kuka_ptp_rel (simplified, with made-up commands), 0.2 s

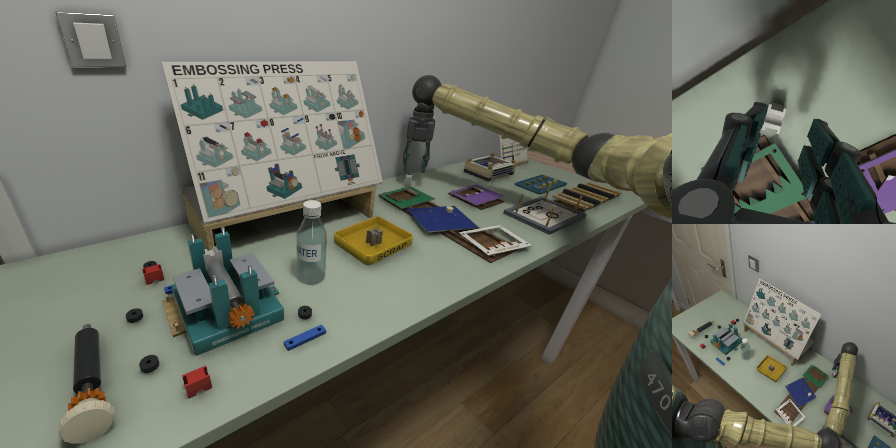R joints 146 105 49 87 -105 -102 70, 474 -924 80, 0 0 -100, -100 -9 0, 44. Torso joints 644. Base. Camera 395 201 458, 25 -83 -49, -95 -32 5

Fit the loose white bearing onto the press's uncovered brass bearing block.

PTP_REL {A1 -0.05, A2 0.04, A3 0.25, A4 0.78, A5 -0.16, A6 -0.32, A7 0.51}
